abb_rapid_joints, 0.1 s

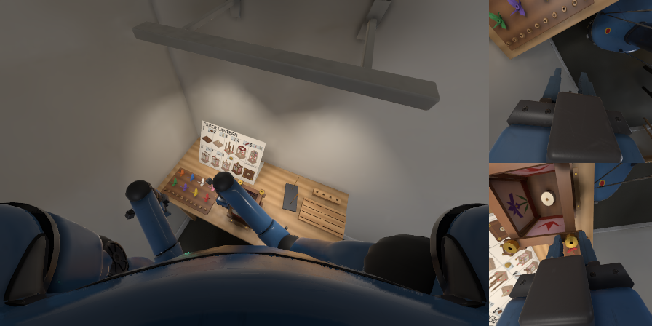R joints -47 8 101 0 -110 160, 355 75 212, 0 -1 -100, -92 39 0, 33. L joints 32 -10 123 0 -112 -92, 318 362 217, 0 0 -100, -87 -50 -1, 36. Torso joints 838. Base. Camera 100 0 964, 54 0 -84, 0 -100 0
T_ROB_R: MoveAbsJ [-46.7,8.4,101.4,-0.3,-109.9,159.5], vmax, fine, tool0;
T_ROB_R: g_MoveTo 33.4;
T_ROB_L: MoveAbsJ [31.6,-10.5,123.0,-0.1,-112.2,-91.8], vmax, fine, tool0;
T_ROB_L: g_MoveTo 35.9;
Set_torso [838.5];
Set_base [0.0,0.0,0.0];

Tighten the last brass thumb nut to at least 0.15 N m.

T_ROB_R: MoveAbsJ [-46.8,8.4,101.5,-0.3,-109.9,134.1], vmax, fine, tool0;
Set_base [0.0,-0.1,0.0];
